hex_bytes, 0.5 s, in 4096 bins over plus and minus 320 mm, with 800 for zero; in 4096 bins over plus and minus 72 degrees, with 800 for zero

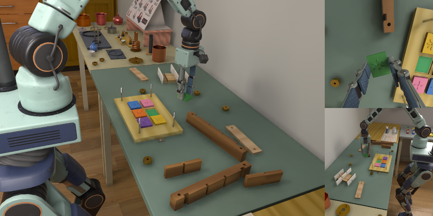R 120 478 929, 1 100 0, -69 1 -73, 42. Base. Camera 564, 3 51 86, 100 -6 0

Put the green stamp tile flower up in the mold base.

6D3AB4877806800A5AC3D800800800
